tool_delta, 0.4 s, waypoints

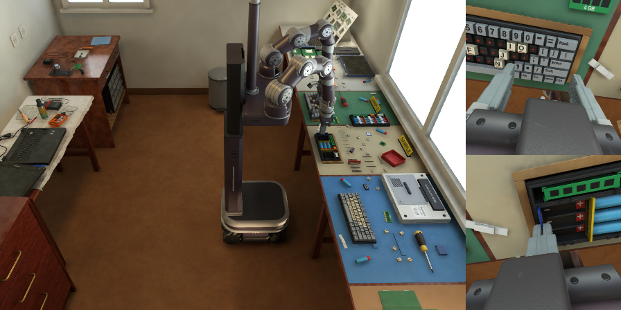R 541 1392 1789, 0 100 0, 2 0 -100, 2. L 558 1339 2021, -1 100 0, 0 0 -100, 80. Base. Camera 1435, 0 66 75, 100 0 0

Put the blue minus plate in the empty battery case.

R500499508501500500511 L500500500500500500500 B500500500
